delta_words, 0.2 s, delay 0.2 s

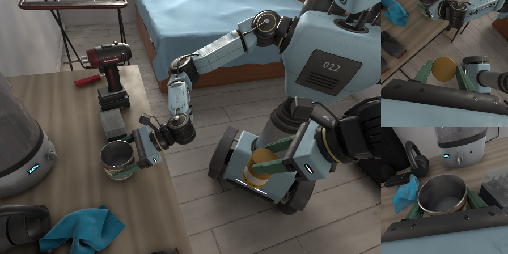R -164 524 325, -87 34 -34, -36 2 93, 84. L 191 348 240, -43 85 31, 60 1 80, 56. Camera 1276, 7 74 67, 100 -9 0

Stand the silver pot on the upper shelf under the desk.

R up 28 tipaway 0 close 10 L right 0 close 10
